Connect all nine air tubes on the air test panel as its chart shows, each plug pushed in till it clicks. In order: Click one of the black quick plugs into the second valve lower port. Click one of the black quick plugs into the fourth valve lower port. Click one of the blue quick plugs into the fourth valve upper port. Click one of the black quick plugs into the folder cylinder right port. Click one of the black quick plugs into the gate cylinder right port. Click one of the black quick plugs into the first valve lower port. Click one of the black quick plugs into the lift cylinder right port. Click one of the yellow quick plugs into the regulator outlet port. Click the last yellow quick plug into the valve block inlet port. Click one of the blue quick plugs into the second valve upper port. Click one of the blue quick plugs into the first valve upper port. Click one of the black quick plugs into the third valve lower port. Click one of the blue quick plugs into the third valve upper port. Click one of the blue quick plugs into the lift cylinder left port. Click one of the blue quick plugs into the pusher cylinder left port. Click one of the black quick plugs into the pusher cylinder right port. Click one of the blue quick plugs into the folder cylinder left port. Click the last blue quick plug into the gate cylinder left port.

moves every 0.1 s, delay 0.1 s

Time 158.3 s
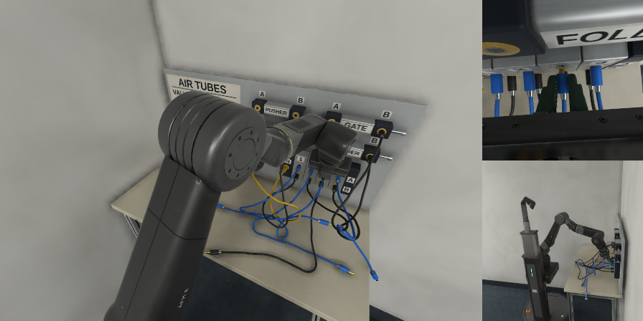C537 R569616389521588543589500455014e488531309 E437537

hold
hold
R500499502
R498499498
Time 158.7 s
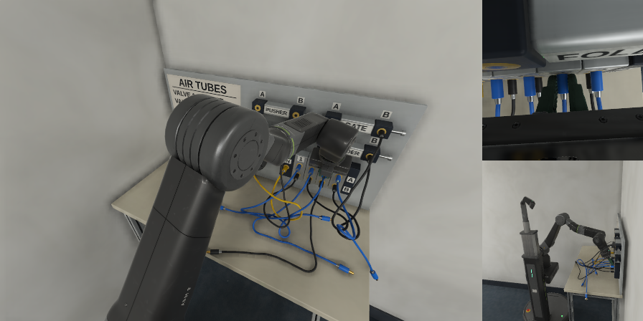C537 R570616390521588542589501455014e489533311 E437537

R497499497
hold
hold
R497499498500500500517
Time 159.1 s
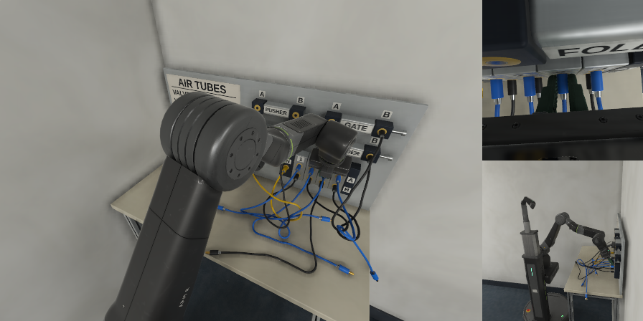C537 R569616389522587543589500455014e488531309 E437537

hold
hold
hold
hold
hold
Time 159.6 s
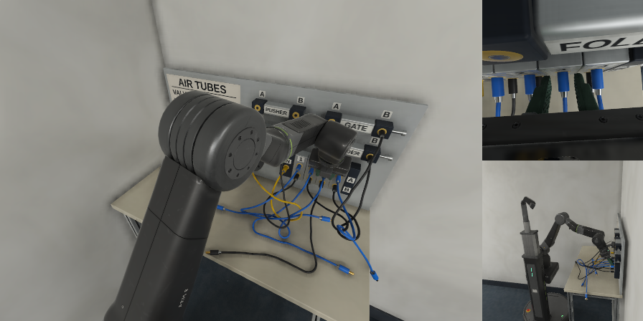C537 R569616389522587543589500455031e488531309 E437537

R497494495499502501500
R493484487497505502500
R489474477494510503500
R485468469492517504500
